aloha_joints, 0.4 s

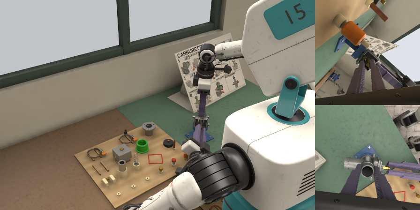R joints 114 16 -121 76 -61 74 -2, 535 -101 141, 0 0 -100, -78 62 0, 34. L joints 29 32 -77 113 -58 -37 54, 476 -55 100, 79 -62 0, 48 61 64, 15. Torso joints 387. Base. Camera -355 613 914, 73 -41 -55, -49 -87 1
[0.501, 0.565, -1.339, 1.969, -1.009, -0.642, 0.941, 0.11, 1.981, 0.280, -2.114, 1.321, -1.065, 1.293, -0.041, 0.27, 0.387, 0.000, 0.000, 0.000]

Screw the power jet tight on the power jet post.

[0.514, 0.569, -1.353, 1.968, -1.014, -0.649, 0.892, 0.00, 1.983, 0.281, -2.113, 1.321, -1.065, 1.294, -0.041, 0.00, 0.387, 0.000, 0.000, 0.000]
